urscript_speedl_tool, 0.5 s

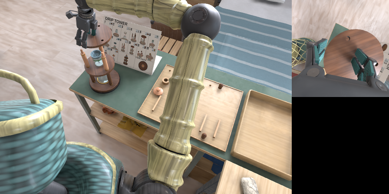R -311 652 777, -26 96 8, 33 1 94, 82. Camera 1065, -2 84 55, 100 2 0

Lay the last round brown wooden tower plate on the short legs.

speedl(in_tool([0.009, -0.004, 0.112, 0.02, 0.00, -0.03]), a=5)
rq_move(89)
